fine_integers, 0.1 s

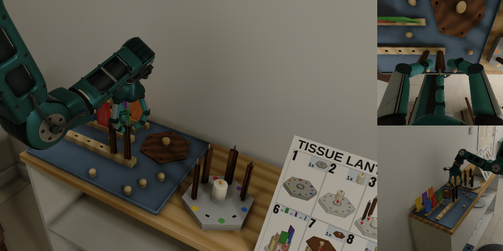R 379 229 154, 0 0 -100, 8 -100 0, 34, tips 0 -25 153, 22 13 153, -22 13 152. Base. Camera 148 -474 668, 43 70 -57, 87 -48 8
37917,22875,15433,31371,1231,-51,3419,0,-2499,15256,2231,1288,15254,-2203,1272,15244,0,0,0

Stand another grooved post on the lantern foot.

37923,22882,13226,31387,1272,-2,2612,0,-1998,15256,1831,988,15254,-1803,1072,15244,-2,-2,0
